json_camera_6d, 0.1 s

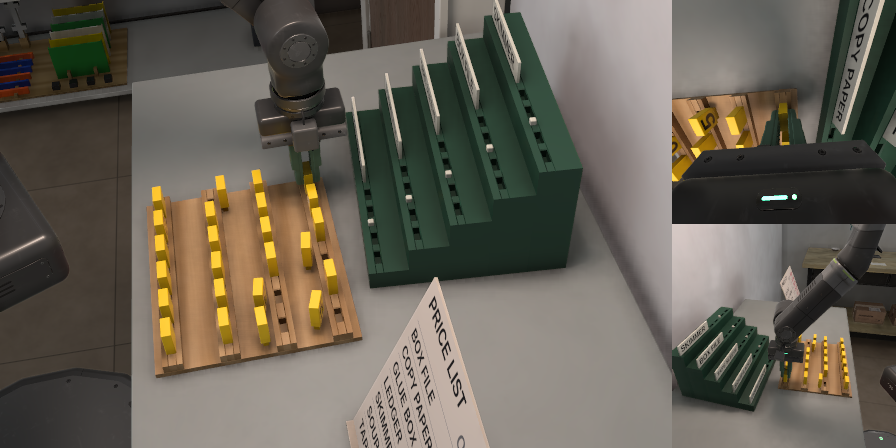R -40 -70 1260, 6 69 72, 98 -17 8, 11. Base. Camera 901, -6 -69 -72
{"arm": {"position": [-0.040, -0.070, 1.260], "rotation": [-0.180, -0.702, 0.689, 0.982, -0.171, 0.083], "gripper": 0.011}, "base": [0.000, 0.000, 0.000]}

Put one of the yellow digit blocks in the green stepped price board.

{"arm": {"position": [-0.040, -0.075, 1.255], "rotation": [-0.180, -0.702, 0.689, 0.982, -0.171, 0.082], "gripper": 0.000}, "base": [0.000, 0.000, 0.000]}
